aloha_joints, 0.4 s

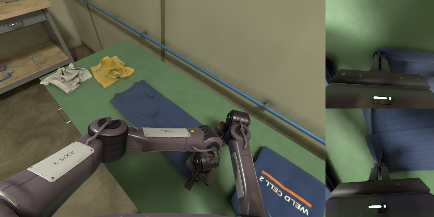R joints 5 1 7 87 11 -91 27, 474 -290 816, 1 0 -100, 70 71 0, 9. L joints 58 -13 -101 65 -73 -28 123, 321 -143 816, 1 0 -100, 70 71 0, 6. Torso joints 831. Base. Head 0 52. Camera 129 -2 1535, 61 0 -79, 0 -100 0
[1.006, -0.234, -1.762, 1.138, -1.278, -0.484, 2.144, 0.05, 0.084, 0.016, 0.119, 1.520, 0.186, -1.596, 0.470, 0.08, 0.831, 0.000, 0.000, 0.000, 0.000, 0.907]

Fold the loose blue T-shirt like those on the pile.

[1.002, -0.229, -1.762, 1.134, -1.272, -0.480, 2.139, 0.06, 0.088, 0.017, 0.118, 1.507, 0.186, -1.598, 0.470, 0.04, 0.830, 0.000, 0.000, 0.000, 0.000, 0.907]
